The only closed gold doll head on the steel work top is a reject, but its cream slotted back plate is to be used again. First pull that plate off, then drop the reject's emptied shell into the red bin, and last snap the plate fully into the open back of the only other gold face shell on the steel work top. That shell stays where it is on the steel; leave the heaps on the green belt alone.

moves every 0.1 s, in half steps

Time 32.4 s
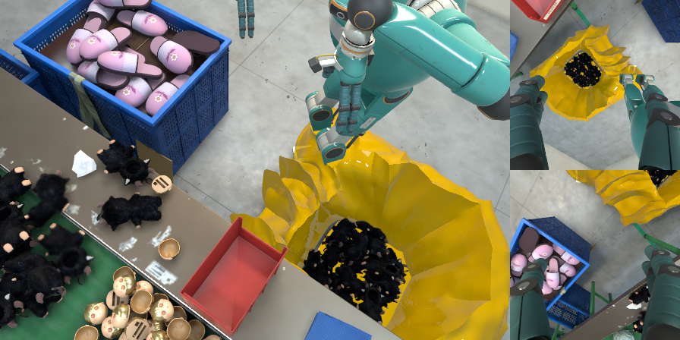C561 R507690482499600500518500402126t500425646i512574647m488574647e515638556 L558668391500600501482499598126t500575645i512426647m488426647e625634371

R496502505 L496498505
L497498507
R499500506 L495500508501496502500
L490502511505492504500
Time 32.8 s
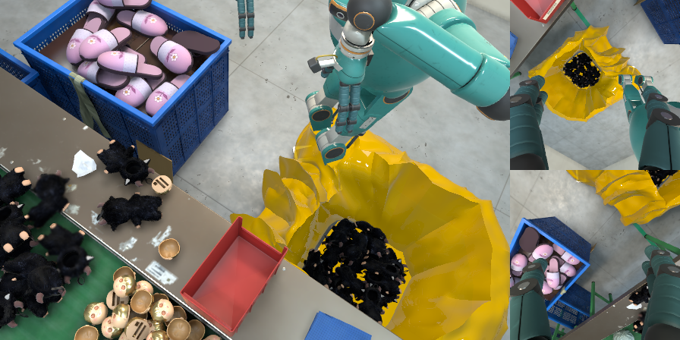C561 R507690482499600500518500402126t500425646i512574647m488574647e515638556 L558668392499600502480498598126t500575645i512426647m488426647e625634371

L485506514509488506500
L480508517513482508500
L475510521519474511500
L470510524523470514500
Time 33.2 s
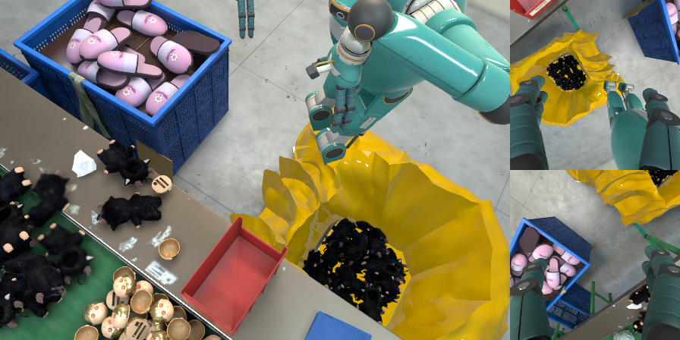C561 R507690482499600500518500402126t500425646i512574647m488574647e515638556 L554670395491599513465484592126t500575645i512426647m488426647e627636370

R496500505 L464508526528466513500
L461506528533460514500e512526492
L457504530539454516500e513534491
L451500531545450514500e513536491
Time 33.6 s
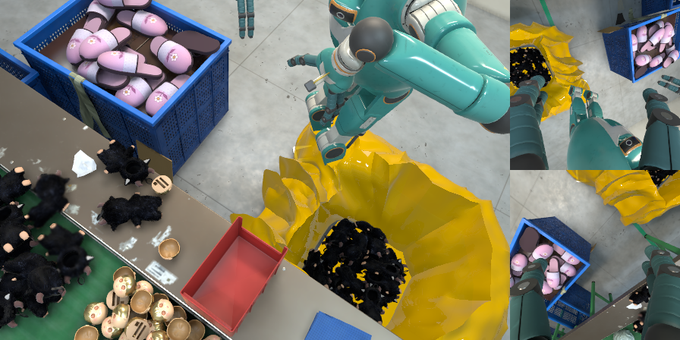C561 R506690482499600500518500402126t500425646i512574647m488574647e515638556 L545671401473590533442457569126t500575645i512426647m488426647e629641369

L446496530553448511500e511542491
L441490531560444509500e509544492
L439482527565442505500e509548492
L438476521573442503500e510548493
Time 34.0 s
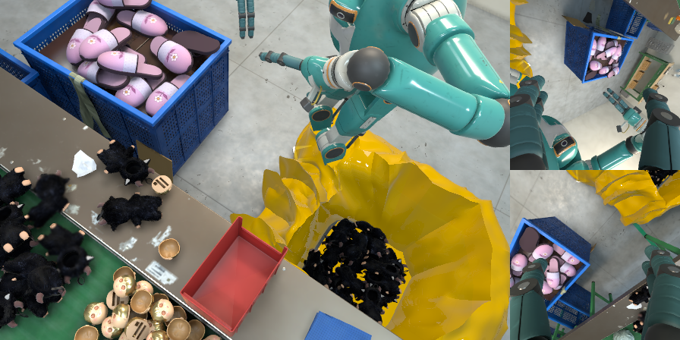C561 R507690482499600500518500402126t500425646i512574647m488574647e515638556 L532668406450567554426434513126t500575645i512426647m488426647e631650367

L433470515581442500500e508550495
L434468505588442496500e506554494
L437466495593444492500e502556499
L435464485599448491500e497560499
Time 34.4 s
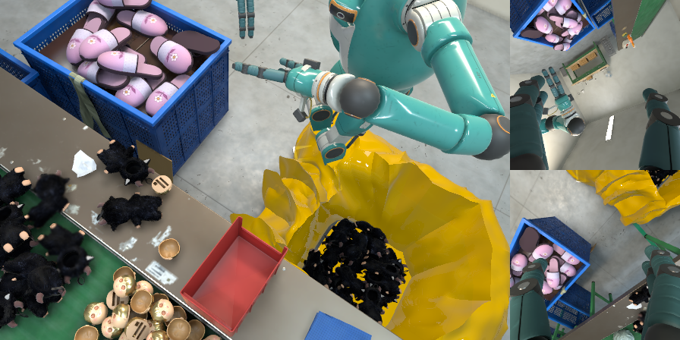C561 R507690482499600500518500402126t500425646i512574647m488574647e515638556 L518660406426529561433456441126t500575645i512426647m488426647e632661366

L436468475604454488500e496562500
L441476464610458486500e488562503
L443484456613462487500e487564506
L444496450614466486500e485560507
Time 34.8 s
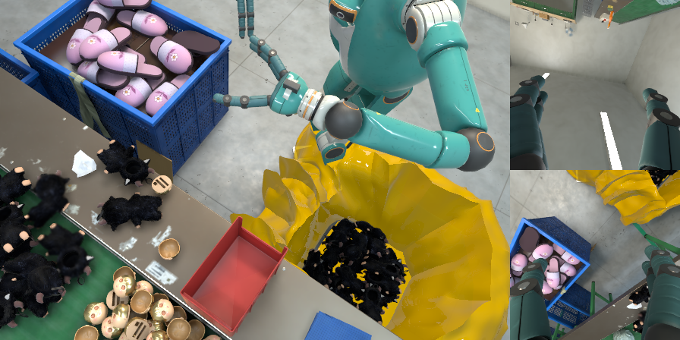C561 R506690482499600500518500402126t500425646i512574647m488574647e515638556 L504655396411492544456529415126t500575645i512426647m488426647e630675367

L449508447617470486500e479556509
L454522447617474489500
L455538448615476490500
L456550454611478490500e471550514
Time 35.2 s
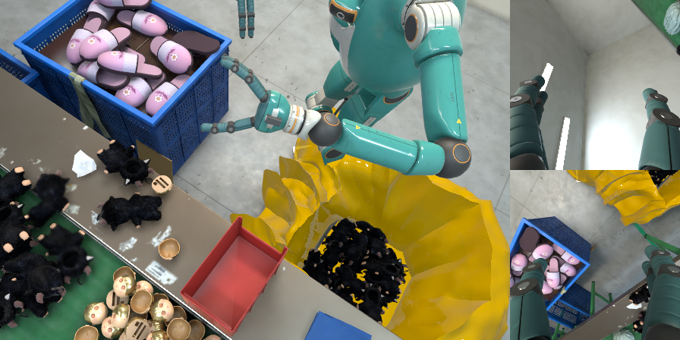C561 R507690482499600500518500402126t500425646i512574647m488574647e515638556 L494661383403477511474590464126t500575645i512426647m488426647e624687369

L462564463609480492500e469546515
L465570472604480495500e469544518
L468578483599480495500e467542519
L472582494593480497500e467536519
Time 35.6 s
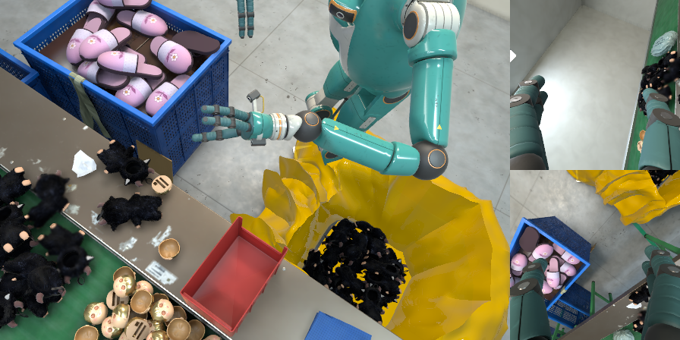C561 R506690482499600500518500402126t500425646i512574647m488574647e515638556 L487677376403485480479591536126t500575645i512426647m488426647e617697373

L481588503586480497500e467534519
L483582511579482497500e469530518
L486580519572482497500e469526518
L490576525562480496500e470522517
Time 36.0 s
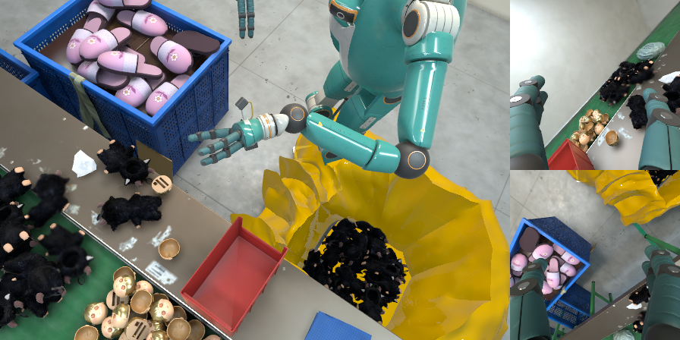C561 R507690482499600500518500402126t500425646i512574647m488574647e515638556 L485696377407504463472558577126t500575645i512426647m488426647e611704377

L492568529554482496500e472520516
L495562529548484497500e475518516
L498554530541484497500e478514514
L499544527533486495500e480510513
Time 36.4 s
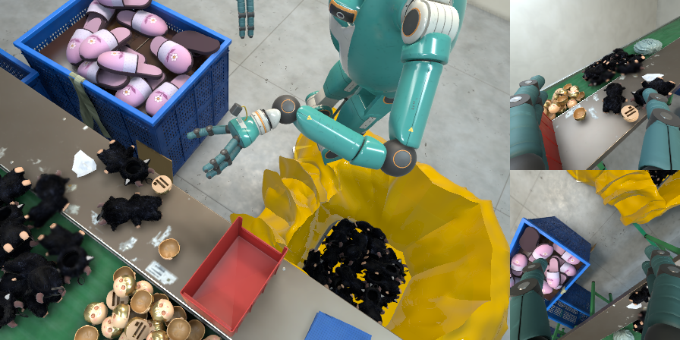C561 R506690482499600500518500402126t500425646i512574647m488574647e515638556 L485710382412521456463529588126t500575645i512426647m488426647e605709381

L500536526527488497500e483510511
L500528522521490496500e487508509
L499518517515494497500e492504505
L499508513e497502502
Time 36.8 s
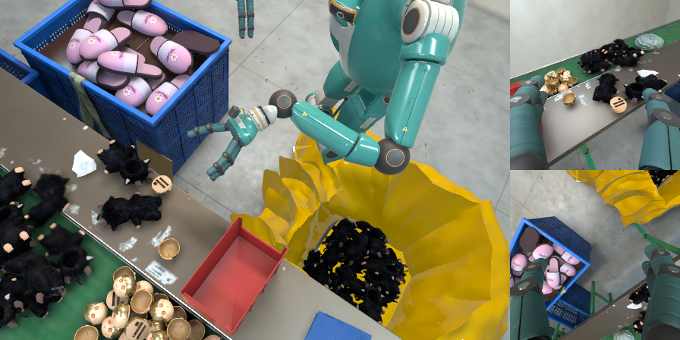C561 R506690482499600500518500402126t500425646i512574647m488574647e515638556 L485716386416529455458517589126t500575645i512426647m488426647e602710383

L498504508e498500501
L499500506500500500500
hold
hold
hold
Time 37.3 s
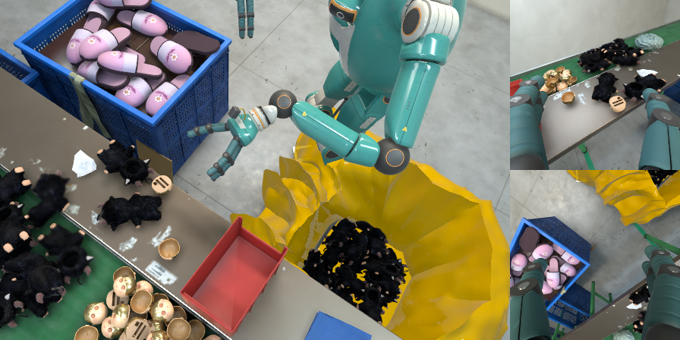C561 R506690482499600500518500402126t500425646i512574647m488574647e515638556 L485716386416529455458517589126t500575645i512426647m488426647e602710383

hold
L497498507
L497498509
hold
L497498507
hold
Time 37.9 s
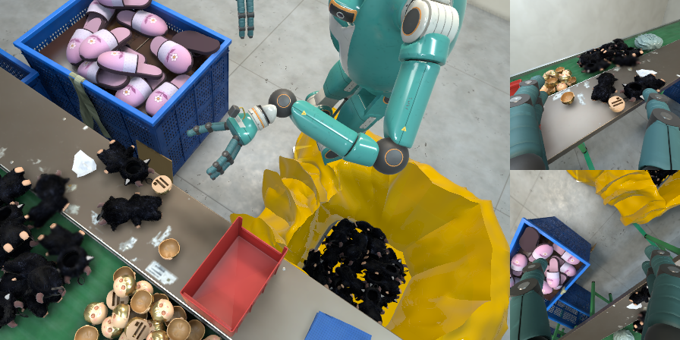C561 R506690482499600500518500402126t500425646i512574647m488574647e515638556 L485716387416529455458517589126t500575645i512426647m488426647e602711383

hold
L492504505499496498500t500496500i500504500m500504500
L482512509501492497500t500488500i500512500m500512500
L475518514502488499500t500488500i500512500m500512500
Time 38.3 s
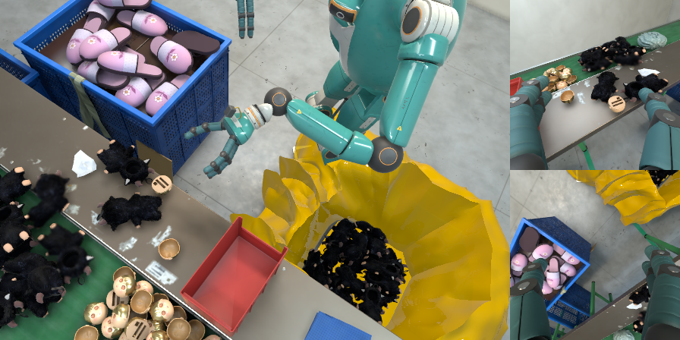C561 R506690482499600500518500402126t500425646i512574647m488574647e515638556 L483718387418530451454517587115t500567646i512435647m488435647e599712385

L471522514500484500500t500490500i500511500m500511500
L469524515499484498500t500493500i500511500m500511500
L469522515501484497500t500495500i500511500m500511500
L469522515501484497500t500495500i500511500m500511500e455510534
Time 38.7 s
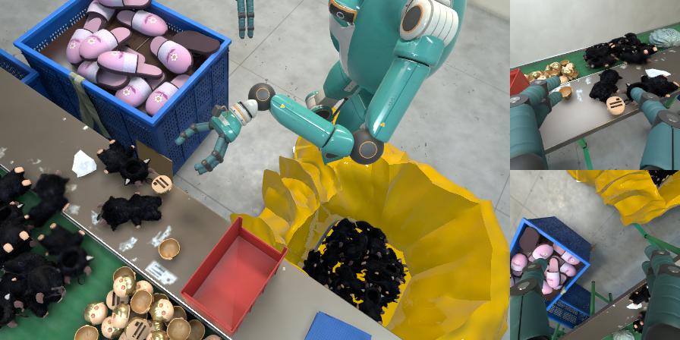C561 R506690482499600500518500402126t500425646i512574647m488574647e515638556 L476723389425531442444517581092t500558646i512448647m488448647e590717394

L469524515501484497500t500494500i500511500m500511500
L469524515501486497500t500492500i500510500m500510500
L468526516502486499500t500491500i500504500m500504500
L468528513502484499500t500491500i500504500m500504500
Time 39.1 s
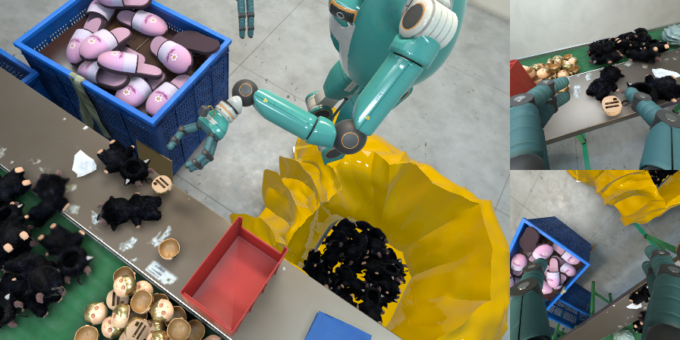C561 R506690482499600500518500402126t500425646i512574647m488574647e515638556 L470729391432533434435517575073t500548646i512458647m488458647e580719402

L467530512501484497500t500495500i500500499m500500499
L467530512499486498500t500493499i500510499m500510499
L469532511499486498500t500500499i500501500m500501500
L470536510501488497500t500495499i500503500m500503500
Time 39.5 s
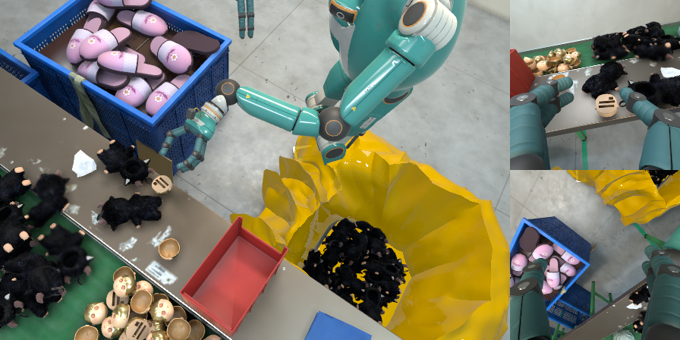C561 R506690482499600500518500402126t500425646i512574647m488574647e515638556 L463736392441533427428518567064t500543645i512462646m488462646e571718412

L471536507502490499500t500499500i500497500m500497500
L476538504500490500500
L479538501499492498500
L483534499
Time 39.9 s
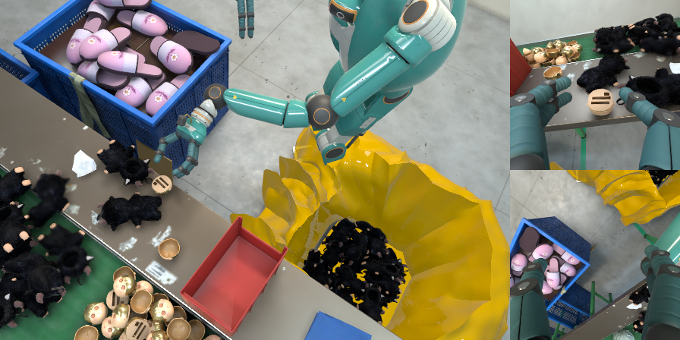C561 R506690482499600500518500402126t500425646i512574647m488574647e515638556 L459744392446534423424518562064t500542645i512460646m488460646e563716420

L488530496
L492524495
L494516499
L495508503500500500500
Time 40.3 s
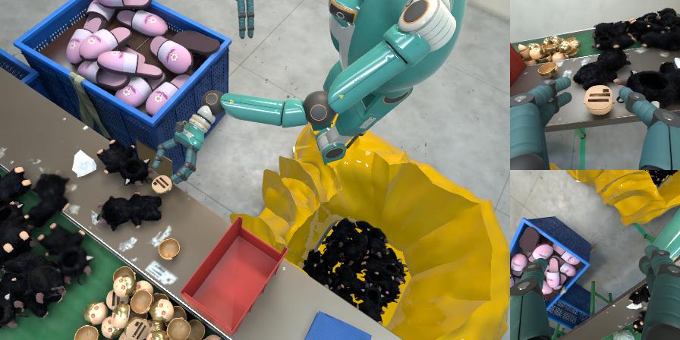C561 R506690482499600500518500402126t500425646i512574647m488574647e515638556 L457749390446534423424518562064t500542645i512460646m488460646e561715422

hold
hold
hold
L492504495500510500500
L487512487500518500500
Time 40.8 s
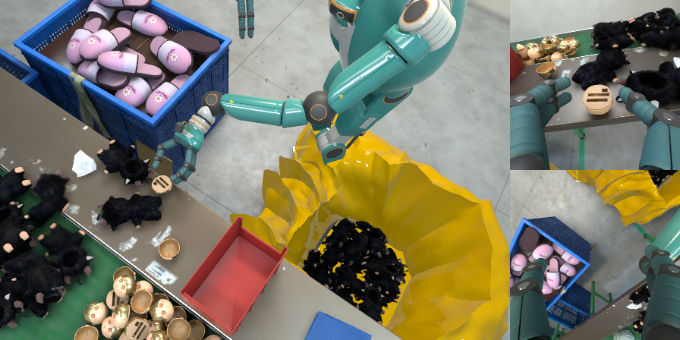C561 R506690482499600500518500402126t500425646i512574647m488574647e515638556 L456749390444534425425517564064t500542645i512460646m488460646e562716422

L486518483500520500500e520510480
L486520485499520498500e517512489
L490524492499514498500e511510498
L494524499500508500500e504506507
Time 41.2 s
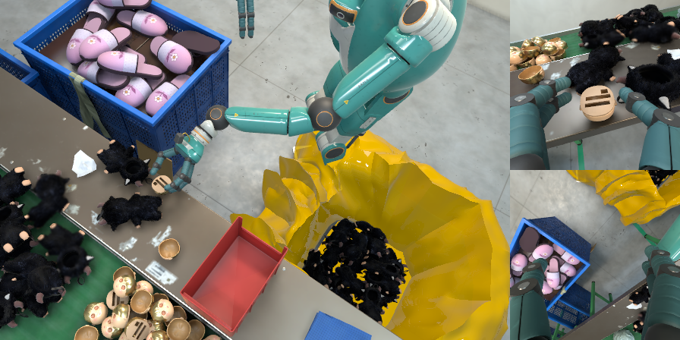C561 R507690482499600500518500402126t500425646i512574647m488574647e515638556 L454754386434534433434518573064t500542645i512460646m488460646e565718419

L496520505e499502510
L496514505e497500507
L499508503
hold
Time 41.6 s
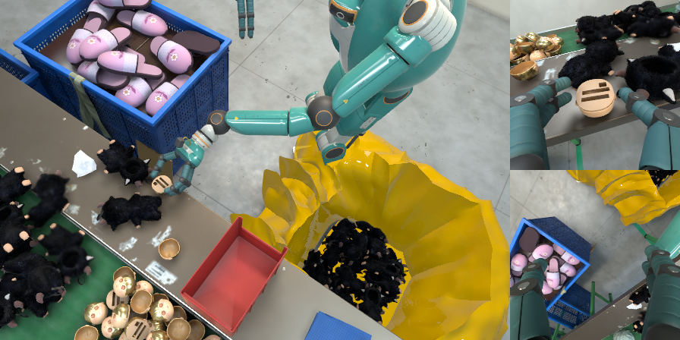C561 R507690482499600500518500402126t500425646i512574647m488574647e515638556 L454758386433534434436517574064t500542645i512460646m488460646e565718420

L498498504
hold
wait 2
Lt500492500i500508500m500508500
Lt500497500i500502500m500502500
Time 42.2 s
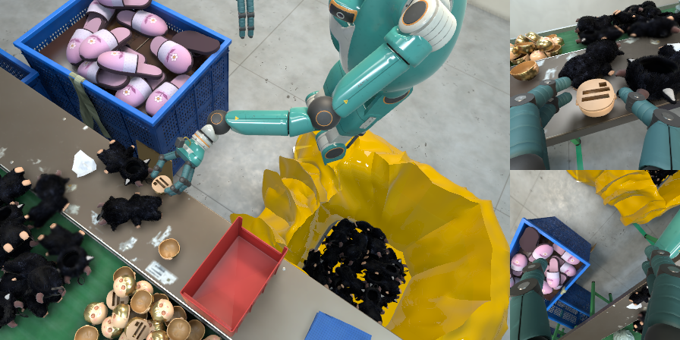C561 R506690482499600500518500402126t500425646i512574647m488574647e515638556 L454757386433534434435517574061t500540645i512462646m488462646e565718420

Lt500488498i500509499m500509499
Lt500495500i500505500m500505500
Lt500499500m500500501
Lt500497500m500503500
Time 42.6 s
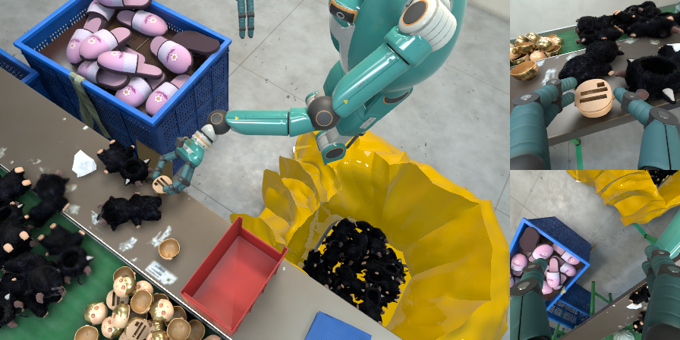C561 R506690482499600500518500402126t500425646i512574647m488574647e515638556 L454757386433534434435517574050t500534645i512469646m488465647e565718420

Lt500486497i500509498m500511498
Lt500476493i500516496m500520495
Lt500475491i500517495m500523494
Lt500475491i500514496m500528493
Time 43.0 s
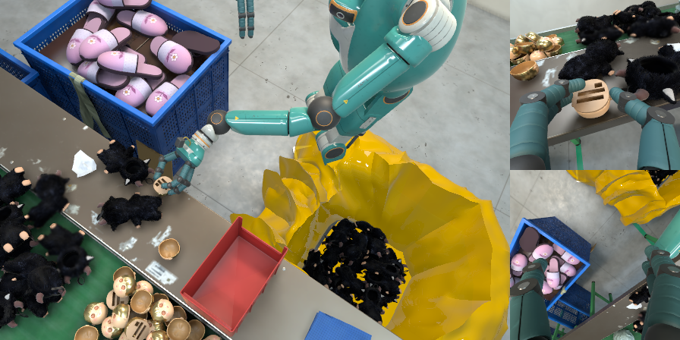C561 R506690482499600500518500402126t500425646i512574647m488574647e515638556 L454757386433534434435517574037t500527644i512482643m488463646e565718420

Lt500480494i500507499m500527494
Lt500485496i500500501m500524495
Lt500491499i500494503m500521497
Lt500495499i500491503m500517497
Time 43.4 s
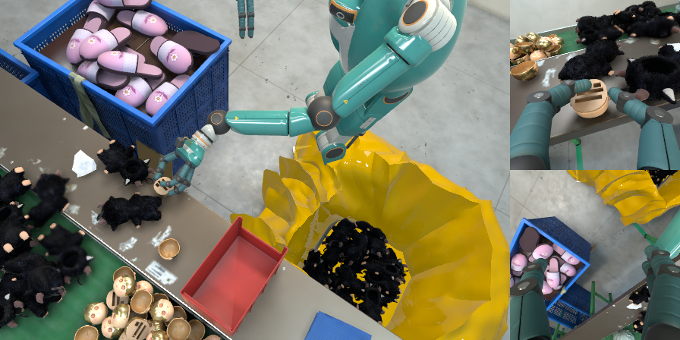C561 R506690482499600500518500402126t500425646i512574647m488574647e515638556 L454757386433534434435517574035t500527644i512486643m488462647e565718420

L498498504t500498500i500490503m500514498
L498492504t500498500i500491502m500512499
L498482504t500498500i500493501m500510499
L499466506t500496499i500497500m500512498
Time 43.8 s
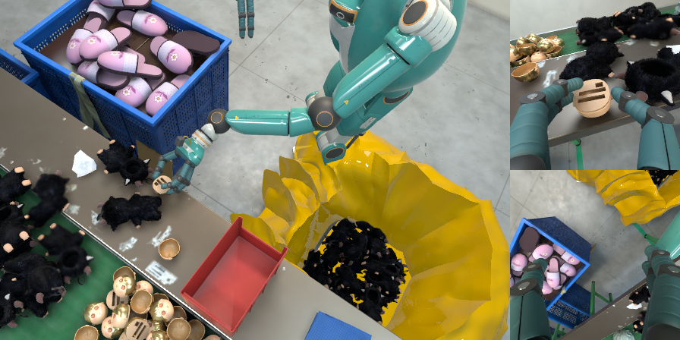C561 R506690482499600500518500402126t500425646i512574647m488574647e515638556 L454755386433534434435517574043t500531646i512476646m488464647e565718420

L503454508t500492498i500501500m500513498
L506442513t500488497i500505499m500515497
L507440515t500483495i500508498m500518496
L505460511t500485496
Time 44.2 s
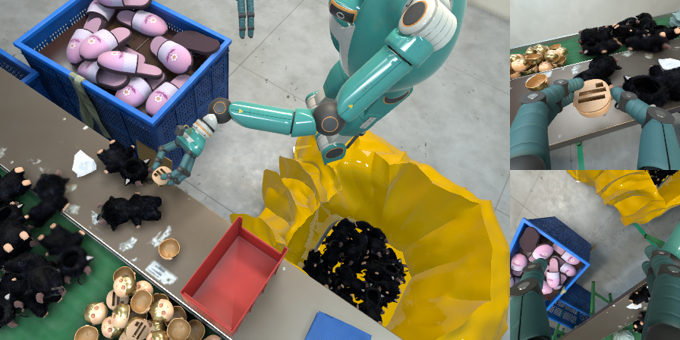C561 R507690482499600500518500402126t500425646i512574647m488574647e515638556 L455744388433534434436517575041t500530645i512479645m488465647e569719416

Lt500487497i500502500m500516497
Lt500491498i500498501m500514498
Lt500493499i500495501m500512498
Lt500496499i500495501m500511498
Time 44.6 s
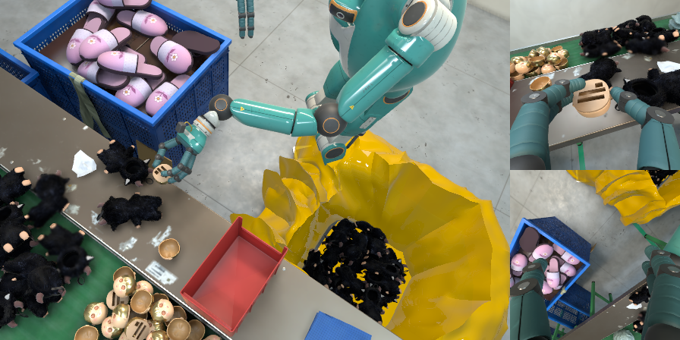C561 R506690482499600500518500402126t500425646i512574647m488574647e515638556 L456742388433534434436517574041t500530645i512479645m488464647e569719416

Li500495501m500510498
L496500505i500497501m500511498
Lt500491498i500501500m500514498
L496500505t500485497i500506499m500517497
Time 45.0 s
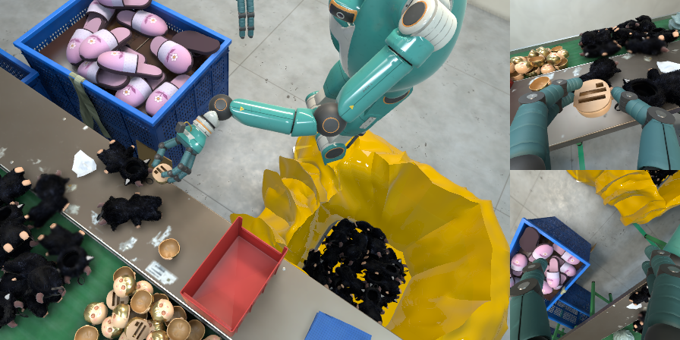C561 R506690482499600500518500402126t500425646i512574647m488574647e515638556 L456742388433534434436517574043t500531645i512476646m488465647e569719416

Lt500483496i500507498m500518496
Lt500485496
Lt500490498i500499500m500515498
R497500507499520498500t500508500i500492500m500492500 L502498506500504500500t500495499i500495501m500512498
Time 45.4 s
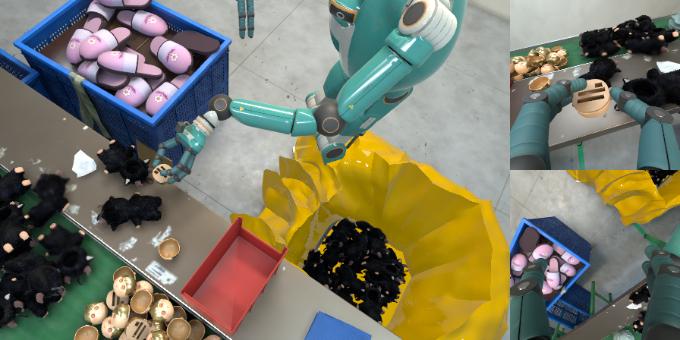C561 R507690482499600500516500401126t500425646i512573647m488573647e515638556 L456742388433534434436517575039t500529645i512481644m488464647e569719416

R497500507499552498500t500512500i500488500m500488500 L509492511499510498500t500497500i500493502m500510499
R496502505500576500500t500511500i500489500m500489500 L521484517497520499500e542510461
R496502505500584500500t500508499i500490499m500490499 L528478525497530499500t500497499i500496501m500509499e560510445
R498500504498584501500t500507500i500489500m500489500 L533476529497536499500e566506440
